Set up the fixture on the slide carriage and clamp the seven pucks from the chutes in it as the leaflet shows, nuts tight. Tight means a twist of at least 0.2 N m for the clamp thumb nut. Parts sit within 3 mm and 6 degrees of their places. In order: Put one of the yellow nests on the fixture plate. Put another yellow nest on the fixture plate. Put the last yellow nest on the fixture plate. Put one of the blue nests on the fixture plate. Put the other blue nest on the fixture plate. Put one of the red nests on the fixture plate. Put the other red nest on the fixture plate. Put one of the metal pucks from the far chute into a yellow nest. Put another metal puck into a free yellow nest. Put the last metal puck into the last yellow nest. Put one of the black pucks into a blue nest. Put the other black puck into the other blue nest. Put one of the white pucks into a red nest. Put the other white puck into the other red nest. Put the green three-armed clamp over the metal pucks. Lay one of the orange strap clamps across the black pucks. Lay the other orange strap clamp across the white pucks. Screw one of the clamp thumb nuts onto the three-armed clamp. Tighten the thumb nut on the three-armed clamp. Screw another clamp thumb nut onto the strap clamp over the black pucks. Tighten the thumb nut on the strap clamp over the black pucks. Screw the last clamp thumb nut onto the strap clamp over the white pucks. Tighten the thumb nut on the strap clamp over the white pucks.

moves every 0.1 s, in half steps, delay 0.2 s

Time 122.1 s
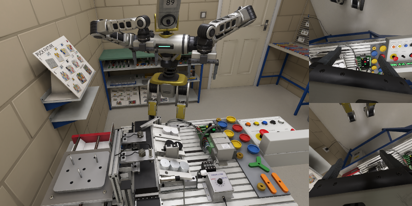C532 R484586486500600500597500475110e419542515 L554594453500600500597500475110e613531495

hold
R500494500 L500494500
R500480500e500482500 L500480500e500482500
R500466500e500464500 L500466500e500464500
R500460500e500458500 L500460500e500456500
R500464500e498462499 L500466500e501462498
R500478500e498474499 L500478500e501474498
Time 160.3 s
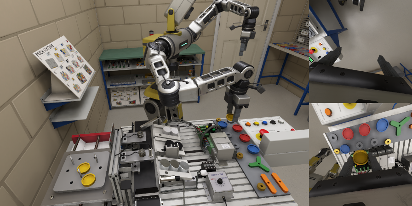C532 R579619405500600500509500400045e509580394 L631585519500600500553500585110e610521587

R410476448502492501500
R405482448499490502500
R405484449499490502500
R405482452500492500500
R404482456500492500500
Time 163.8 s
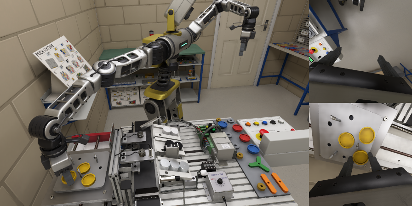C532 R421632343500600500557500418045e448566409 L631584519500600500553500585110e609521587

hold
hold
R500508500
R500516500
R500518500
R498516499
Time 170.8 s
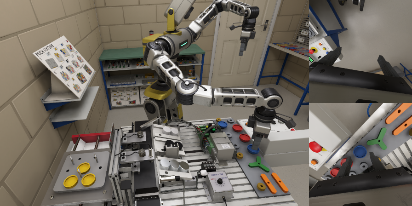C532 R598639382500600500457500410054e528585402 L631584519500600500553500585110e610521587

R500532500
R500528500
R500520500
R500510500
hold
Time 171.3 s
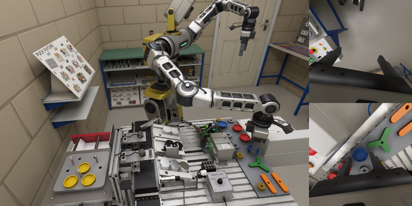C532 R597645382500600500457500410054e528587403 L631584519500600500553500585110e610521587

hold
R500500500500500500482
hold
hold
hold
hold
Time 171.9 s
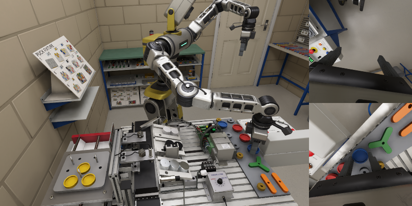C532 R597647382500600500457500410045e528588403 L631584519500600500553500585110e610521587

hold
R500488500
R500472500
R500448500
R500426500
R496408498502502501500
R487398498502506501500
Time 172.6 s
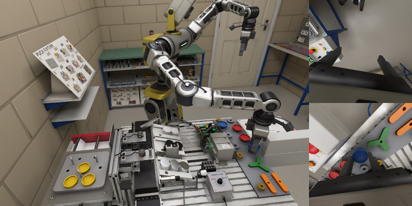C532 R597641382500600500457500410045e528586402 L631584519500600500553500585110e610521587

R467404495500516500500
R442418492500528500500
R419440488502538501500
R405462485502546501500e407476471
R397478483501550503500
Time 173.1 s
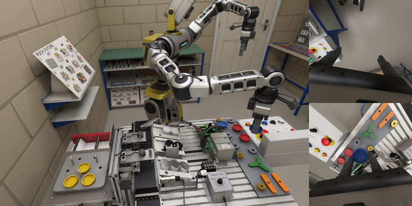C532 R590615381501600499447500416045e521576397 L631585519500600500553500585110e610521587

R392486484502552501500
R392488484502552501500
R393486482502552501500
R395484483502552501500
R394484484502552501500
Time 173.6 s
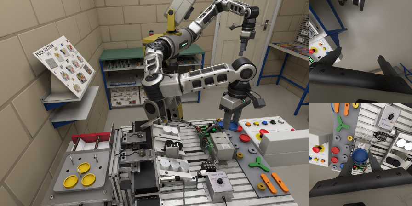C532 R563608377501600500414500448045e494572392 L631584519500600500553500585110e609521587

R395482483499552502500
R395480483499552502500
R397478483502552501500
R397478483502550501500
R397476483500550500500
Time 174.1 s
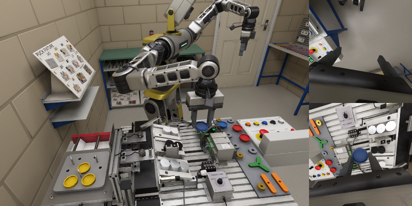C532 R534603372500600499400500496045e468566397 L631584519500600500553500585110e609521587

R397476483500552500500
R394480484500552500500
R394484484500552500500
R395488483502552501500
R395492483502550501500
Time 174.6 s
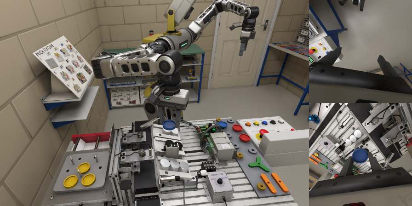C532 R505597368500600500410501543045e448557409 L631584519500600500553500585110e609521587

R395496483499550502500
R393500482499552502500e468490542
R392504484500552500500e473498538
R395508483500550500500
R397514483499550502500
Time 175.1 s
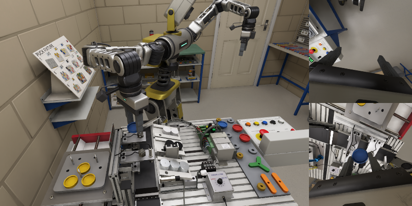C532 R479595363500600500437500578045e437551422 L631584519500600500553500585110e609521587

R401524485499548502500
R414548485499540502500
R435574488500532500500
R461594492500520500500e496524500
R484600497499508502500e497528496
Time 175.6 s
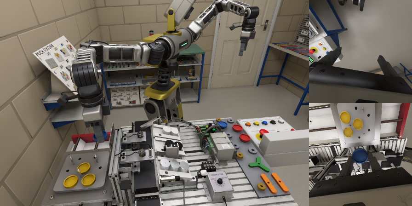C532 R449602359500600500483500598045e433551429 L631584519500600500553500585110e609521587

R496594498e501524494
R500582500
R502558501
R502534501
R500516500
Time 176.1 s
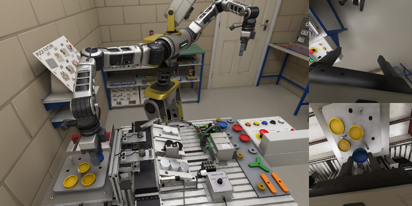C532 R443627358500600500492500600045e433557427 L631585519500600500553500585110e609521587

hold
hold
hold
hold
R502508501
R501516503
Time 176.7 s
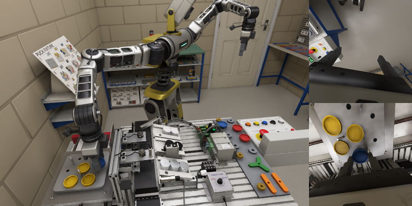C532 R443632358500600500492500600045e433558427 L631584519500600500553500585110e609521587

R502518501
R502516501
R500514500
R502514501
R502510501
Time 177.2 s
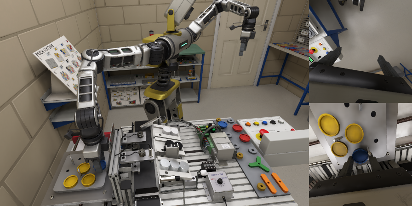C532 R444636358500600499492501600045e433558426 L631584519500600500553500585110e609521587

hold
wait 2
R502504501501500498510
R502504501501500498504
R500502500
hold
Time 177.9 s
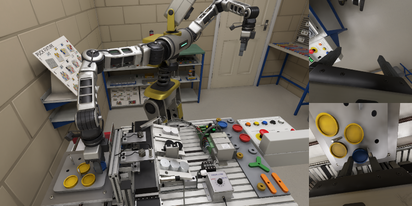C532 R444637358500600499492501600045e434559426 L631584519500600500553500585110e609521587

hold
hold
R500488500
R500472500
R500450500e494490513
R500428500e493486514
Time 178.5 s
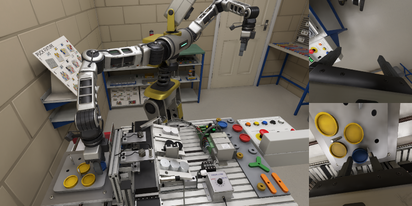C532 R444636358501600500492500600049e433558426 L631584519500600500553500585110e609521587

R500408500e495482511
R502398501e497478512
R505396503e499478506
R515400505502498501505e503478504
R542418514502494501500e504482502
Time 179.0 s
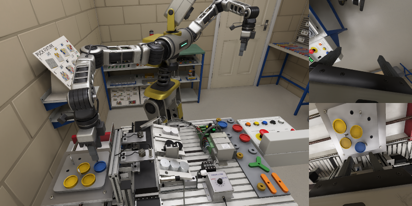C532 R444615358500600499492501600049e432554429 L631584519500600500553500585110e609521587

R572442521500488500500
R591466528500486500500
R601486531500486500500
R603498530501484498500
R604502528501484498500e512510475
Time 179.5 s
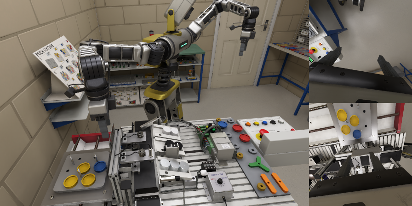C532 R458596362500600499485501599054e433549430 L631584519500600500553500585110e609521587

R605504526501484498500
R603506525500484500500
R603512525502486501500
R603516525503486499500
R604518524501484498500
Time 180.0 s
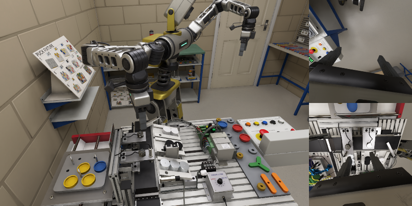C532 R486596370500600499470501595054e437551422 L631584519500600500553500585110e610521587

R602518523500484500500
R602518527500484500500
R601518531501484498500
R598518536501484498500
R598518541500484500500
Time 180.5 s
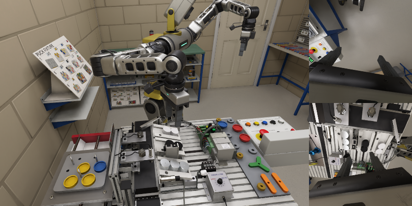C532 R512600376499600500458500591054e451557407 L631584519500600500553500585110e609521587

R595518546500484500500
R591518551501484498500
R588516556499484497500
R587516560498486499500e586526479
R585516563500486500500e589526485
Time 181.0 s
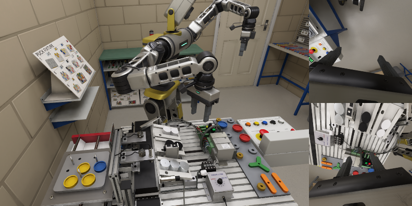C532 R541606389500600500443500582054e472569396 L631584519500600500553500585110e609521587

R581514568500484500500e588526492
R576516572500484500500e584512496
R575516574500484500500e582498500
R571526574501486498500e580496505
R564542569501486498500e574508512
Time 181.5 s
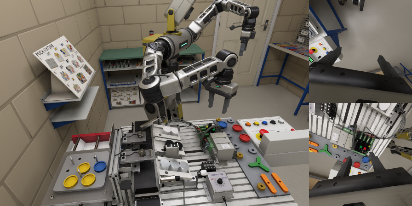C532 R564610407500600499432500573054e496575392 L631584519500600500553500585110e609521587

R550566553500490500500
R535584539500492500500
R519590520
R505582507
R500558500501500498500
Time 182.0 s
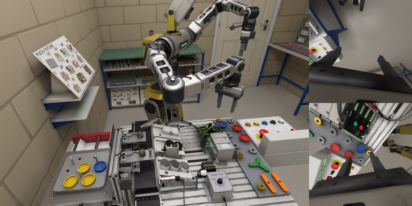C532 R579622423499600499425500566054e514580395 L631584519500600500553500585110e609521587

R500534500
R500516500
R498506499
hold
hold
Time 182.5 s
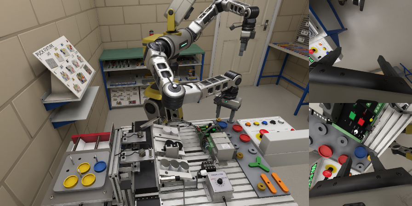C532 R580638424500600500424500565054e514586397 L631584519500600500553500585110e609521587

hold
R500508500
R500518500
R500528500
R498530499
R498528499
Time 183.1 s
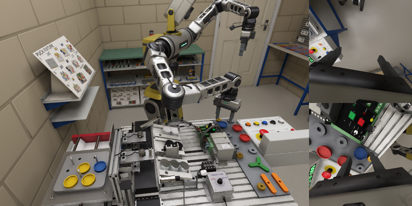C532 R580640424500600500424500565054e513586397 L631584519500600500553500585110e609521587

R500520500
R500512500
hold
hold
R500498500500500500482
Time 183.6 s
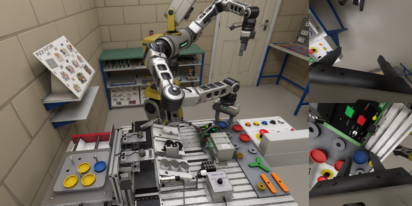C532 R580647424500600500424500565054e513589398 L631584519500600500553500585110e609521587

hold
hold
hold
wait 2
R500488500
R500472500
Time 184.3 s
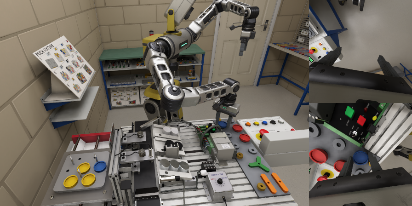C532 R580646424500600500424500565045e513589398 L631584519500600500553500585110e609521587

R500446500
R500422500
R495402496
R490396489502496501500
R474404472502490501500
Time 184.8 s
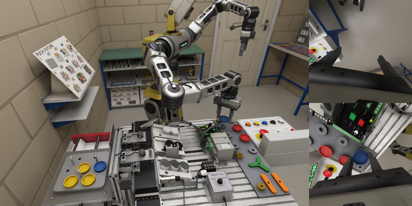C532 R580635424500600500424501565045e513585396 L631584519500600500553500585110e609521587

R455420451499484502500
R438446435500480500500
R431468427500478500500
R427480422500476500500
R422484422499474502500
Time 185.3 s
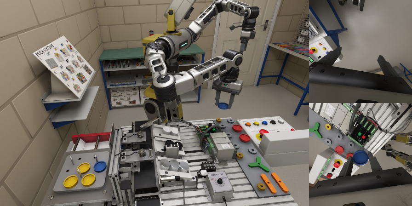C532 R570612414501600500417500556045e503575392 L631584519500600500553500585110e609521587

R418484425499474502500
R417484429500474500500
R411484435500474500500
R409482440499474502500
R405482448499474502500
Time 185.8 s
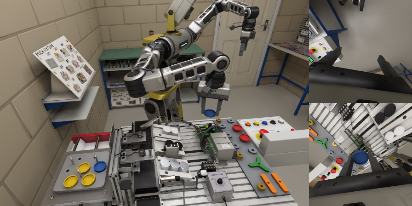C532 R549607393500600500406500535045e478569394 L631584519500600500553500585110e609521587

R401482452500474500500
R398482458500474500500
R398480464500474500500
R397480470500474500500e434482550
R394482475499474502500
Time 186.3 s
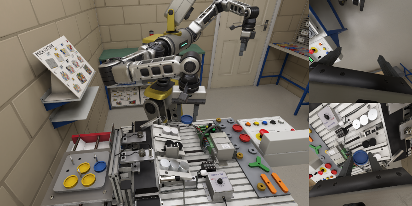C532 R525603380500600500401500513045e456561403 L631584519500600500553500585110e609521587

R392484479499474502500
R392484481500474500500
R392486481500474500500
R392490485499474502500
R390494489499474502500e468480553
